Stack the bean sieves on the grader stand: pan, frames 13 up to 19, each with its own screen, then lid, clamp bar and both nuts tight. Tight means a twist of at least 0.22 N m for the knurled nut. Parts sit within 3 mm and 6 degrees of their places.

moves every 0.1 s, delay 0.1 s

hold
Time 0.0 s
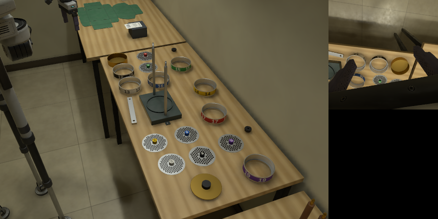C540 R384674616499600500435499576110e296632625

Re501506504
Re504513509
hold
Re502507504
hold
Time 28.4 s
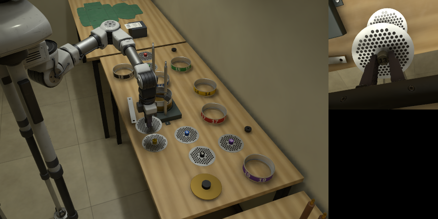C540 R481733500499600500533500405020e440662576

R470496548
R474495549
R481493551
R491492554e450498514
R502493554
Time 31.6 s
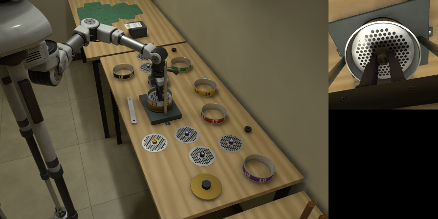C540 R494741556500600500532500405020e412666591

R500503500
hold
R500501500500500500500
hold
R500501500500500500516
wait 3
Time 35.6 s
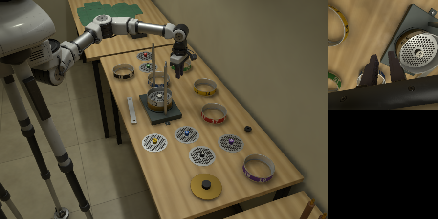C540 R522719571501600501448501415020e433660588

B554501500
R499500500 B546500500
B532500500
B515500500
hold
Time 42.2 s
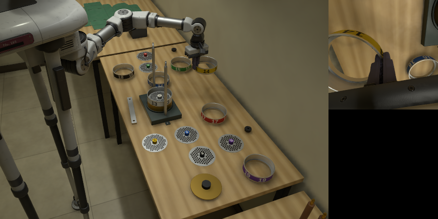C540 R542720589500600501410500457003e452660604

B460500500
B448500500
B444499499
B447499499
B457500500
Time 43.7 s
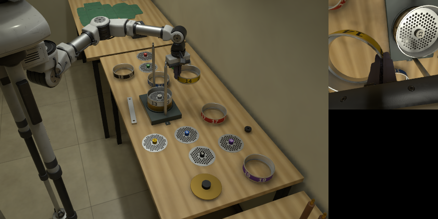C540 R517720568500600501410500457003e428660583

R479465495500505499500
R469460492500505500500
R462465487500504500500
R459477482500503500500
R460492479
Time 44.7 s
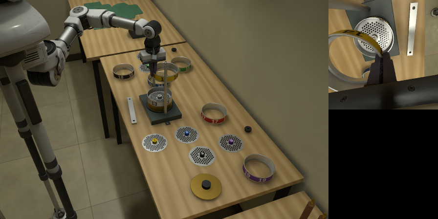C540 R486710554500600501406500466003e404652591

R488537494
R493524496
R497512499
hold
hold
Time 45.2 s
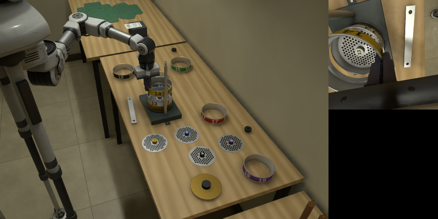C540 R480727551500600500406500467003e400660593

hold
hold
hold
R501499501
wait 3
R500504499
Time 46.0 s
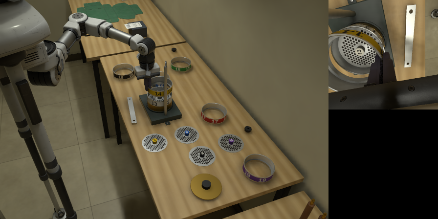C540 R480727552499600500406500467003e400660593

R500509499
R499512499
R500512499
R500511500
R500509500
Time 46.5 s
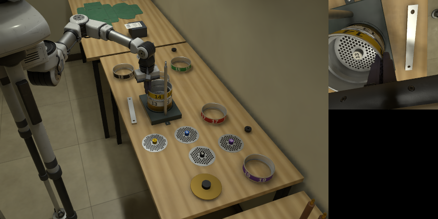C540 R480732551499600500406499467003e401662593

R500506500
R500505500
hold
hold
R500501500500500500500
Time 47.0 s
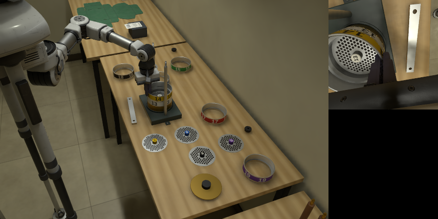C540 R480734551500600501405500467003e401663593

hold
hold
R500501500500500500517
hold
hold
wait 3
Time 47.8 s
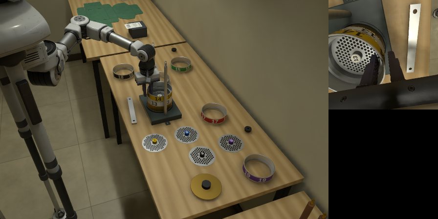C540 R480735551500600501406500467020e401663593

R500498500
R500490500
R500480500500499500500
R500472498500494500500
R500470496500489500500
R500474495500484500500
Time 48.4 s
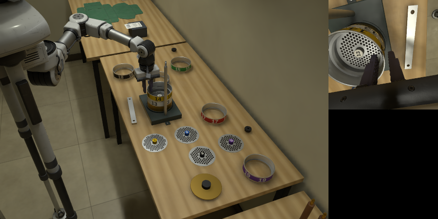C540 R480728551500600501407500464020e401659593

R500480493500481500500
R501485491500480500500
R501487490500480500516e505494498
R501487487500480500500
R501487482500480500500
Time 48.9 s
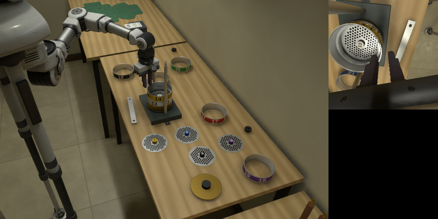C540 R481717547500600501423501436020e402653592

R503488472500480500500
R504491464499480500500
R505498460500480500500
R505505460500480500500
R505511464500480500500
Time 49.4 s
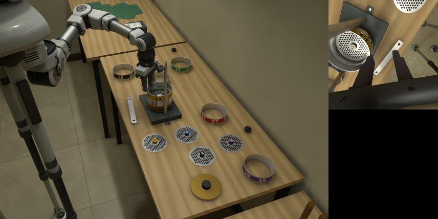C540 R482712532500600501451501413036e411648588

R505513468500480500500
R505517471500480500500
R505520472499480500500
R506525471499480500500
R507529470500480500500
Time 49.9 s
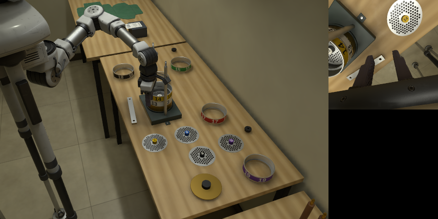C540 R484720516500600501484501401036e424647582

R507535469500480500500e532518484
R507539470500480499500
R507539472500481499500
R506535477500482500500
R505526483500487500500
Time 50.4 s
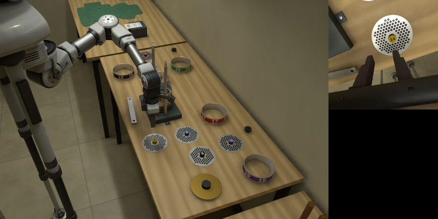C540 R487738501500600501519501402036e440656574

R503516490500492500500
R502507495500496499500
R500502499
hold
hold
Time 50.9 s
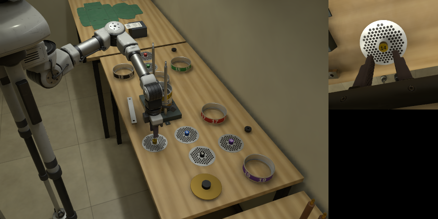C540 R488746495500600501533501405036e445660570

R501508500
R501517500
R500523500
R500524500
R500521500
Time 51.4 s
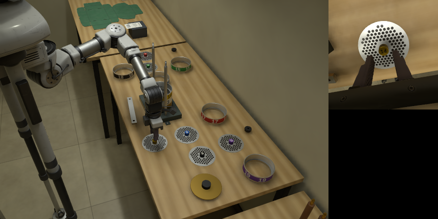C540 R488751496500600501533501405036e446663569

R500517500
R500511500
R500507500
hold
hold
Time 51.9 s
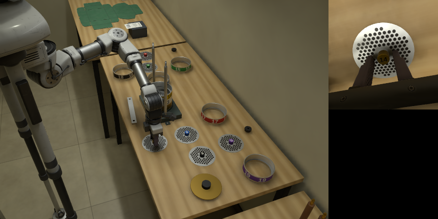C540 R488759496500600501532501405036e447668569

R500500500500500500464
hold
hold
hold
hold
hold
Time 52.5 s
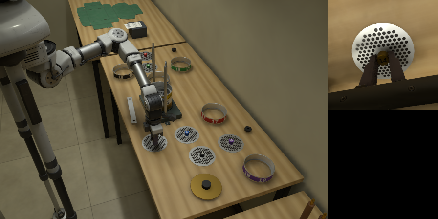C540 R488759496500600501532501405020e447668568

R500498500
R500490500
R499479502
R493465506
R487455511
R479454519
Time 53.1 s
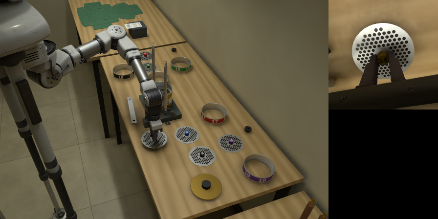C540 R488751497500600501533501405020e445663570

R474459526
R470467533
R469474538
R470478543
R475480547
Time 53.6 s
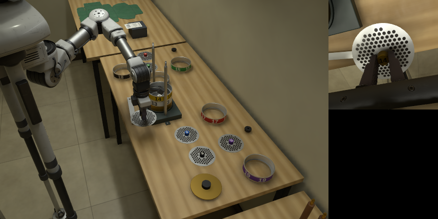C540 R475732511500600501533501405020e425650582

R484481550
R495483552
R508485552
R519488550
R530493545
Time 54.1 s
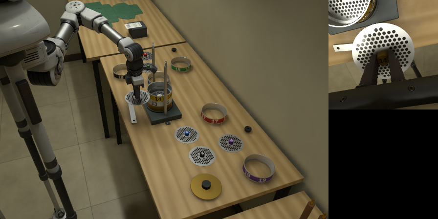C540 R469723536500600501533501406020e399645590

R538498539500500500500
R543503531e525513498
R543506523
R534507514
R523505507
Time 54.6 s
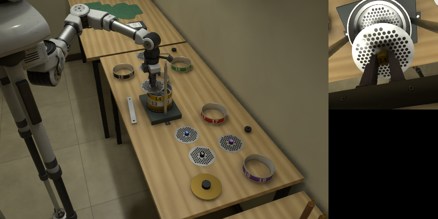C540 R488722555499600500533501406020e406649590

R511502503
R504501501
hold
R500500499
hold
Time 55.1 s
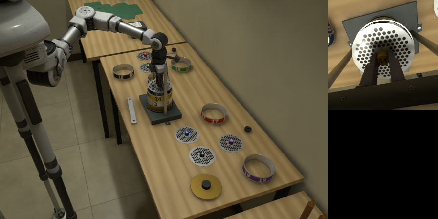C540 R495723557500600501533501406020e411651589

hold
R500502499
R500505499
R500507499
R500506499
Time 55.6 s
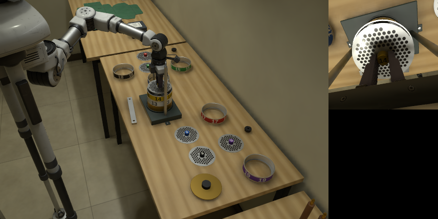C540 R495724556500600501533501406020e411651589

R500506500
R500506500
R500507500
R500509500
R500511500
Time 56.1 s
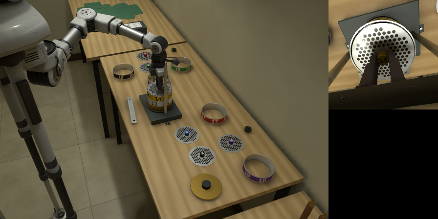C540 R494728556500600501533501405020e412653589

R500512500
R500511500
R500510500
R500508500
R500506500
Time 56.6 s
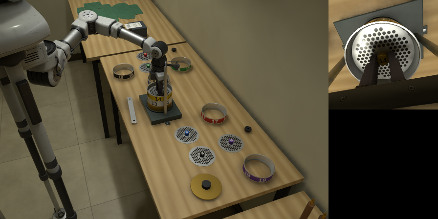C540 R494733556500600501533501405020e412656589

hold
hold
R500501500500500500516
hold
hold
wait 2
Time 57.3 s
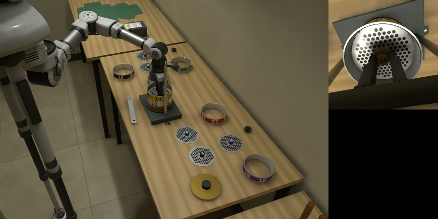C540 R494734556500600501533501405031e413656589

hold
R500498500
R500490500
R501480500
R502474502500501500500
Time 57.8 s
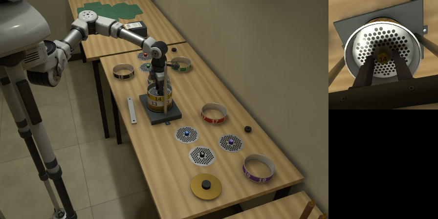C540 R494732556500600501533501405036e412656589

R505472505500503500500
R513472514500509500500
R522472525500514500500
R527479535500518500500
R527488542500519500484
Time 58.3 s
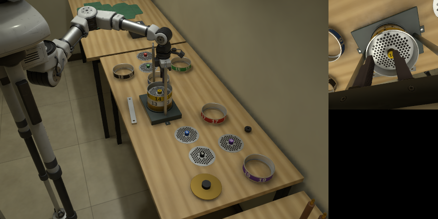C540 R501718564500600501519501402036e414650588

R523500548500520500500
R518509553500520500500
R509519554500520500500
R501525554500520499500
R493529553501521499500
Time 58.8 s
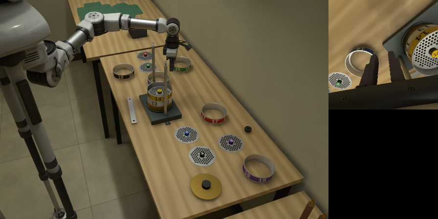C540 R511720589499600501483501401020e421656586

R489530551501521500500
R487531549501521500500
R486531549500520499500
R485530548500519499500
R487528544500518500500
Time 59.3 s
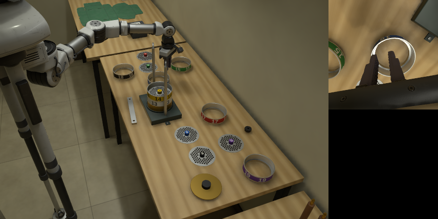C540 R506736615500600501449501414020e420666587

R491521532501514500500
R494513521501509500500
R497505510501505500500
R499502503
hold
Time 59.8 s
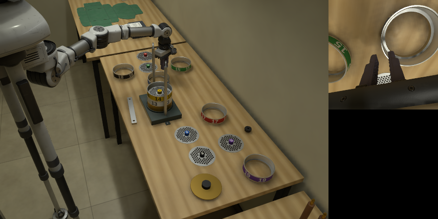C540 R502743628500600501434501425020e423673586

R500500500
B502500500
B510502500
B525504500
B540506500
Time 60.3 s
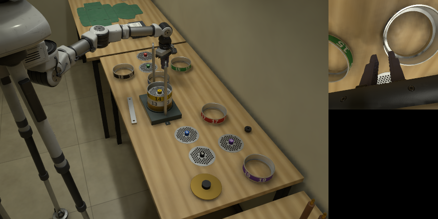C540 R503742629500600502434501425020e423673587

B548507500
B546507500
B535506500
B518503500
hold
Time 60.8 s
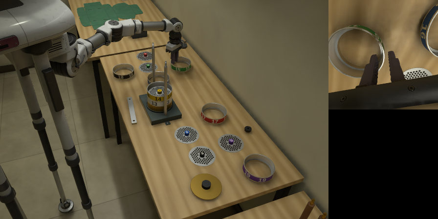C540 R518744646499600501434501425020e438673603

hold
hold
hold
hold
hold
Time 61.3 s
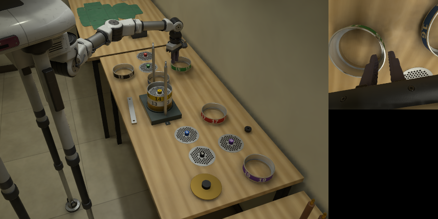C540 R518743646500600502434501425020e438673603

R499507499
R499516499
R499522499
R500521500
R500518500
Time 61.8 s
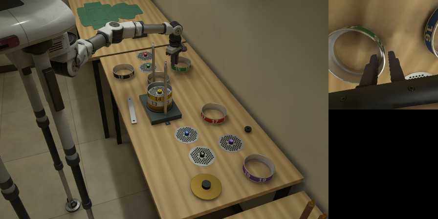C540 R517749645499600502434501425020e438675603

R500515499
R500510500
R500506500
R500503500
hold
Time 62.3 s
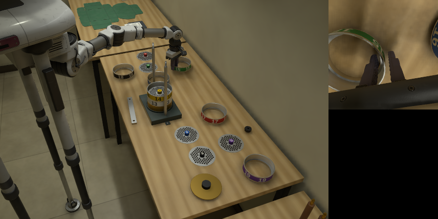C540 R517755645500600502434501425020e439679602

R500500500500500500480
hold
hold
hold
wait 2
R499499500
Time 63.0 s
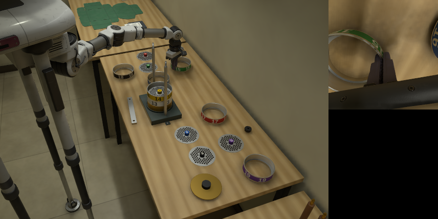C540 R518755645500600502434501425003e439679602

R499490500
R500478498
R501462491500503500500
R501451482500506499500
R500450472500510500500
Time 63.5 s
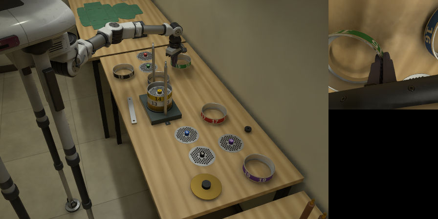C540 R517748644499600502433501426002e437675604

R500454464500512500500
R501460457500514500500
R501463454500515500500
R500466451499514500500
R500468450499512500500
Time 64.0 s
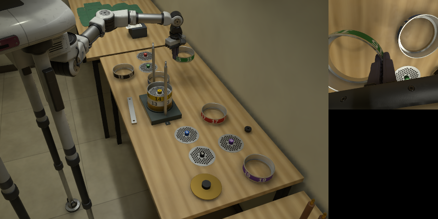C540 R517725625500600502419501442002e428661607

R499470449500507500500
R499470449500503500500
R497471449
R495471448499502500500
R491474448
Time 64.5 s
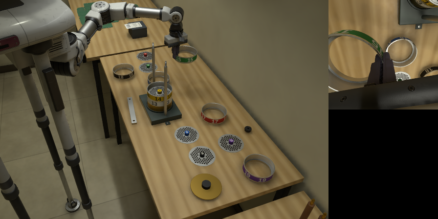C540 R516710599500600502413501451002e426651607

R487477448500503500500
R481481448500505500500
R475486449499506500500
R469496453499506500500
R464506457499506500500
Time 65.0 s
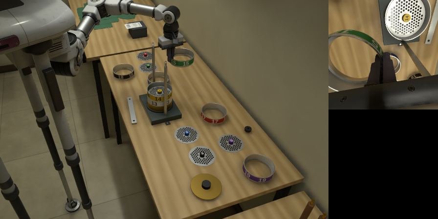C540 R507700572500600501410500457002e423643605

R462517463500506500500
R462526469500505500500
R464534476500504500500
R468537482
R477530489499501500500
